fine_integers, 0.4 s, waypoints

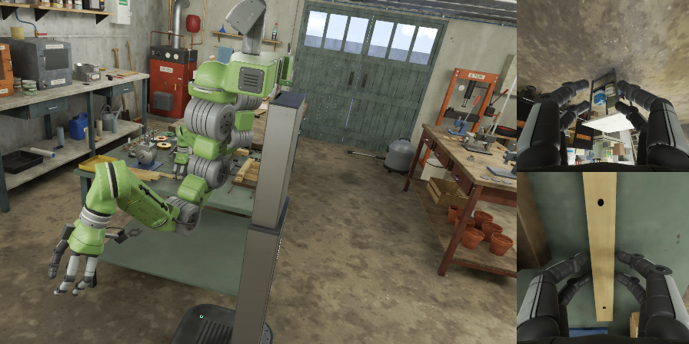R 435 -475 15, 0 0 -100, 1 100 0, 42, tips 18 -29 147, 18 29 147, -18 29 147, -18 -29 146. L 242 619 259, 27 33 -90, -76 65 1, 40, tips 19 28 146, 18 -28 146, -18 -28 146, -18 28 146. Base. Camera -224 1134 833, 14 -91 -39, -97 -21 14
43469,-47461,1511,122,31383,9,4168,1842,-2890,14669,1842,2878,14671,-1842,2875,14674,-1842,-2858,14646,24170,61859,25890,-11482,24793,2683,3990,1859,2791,14638,1842,-2799,14622,-1842,-2800,14621,-1842,2791,14619,0,0,0

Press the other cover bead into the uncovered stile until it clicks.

43440,-47415,1367,128,31350,-26,3186,1842,-2390,14669,1842,2373,14669,-1842,2379,14676,-1842,-2358,14646,24172,61872,25880,-11480,24781,2681,3969,1858,2789,14642,1842,-2748,14687,-1842,-2748,14686,-1842,2758,14626,-12,8,1
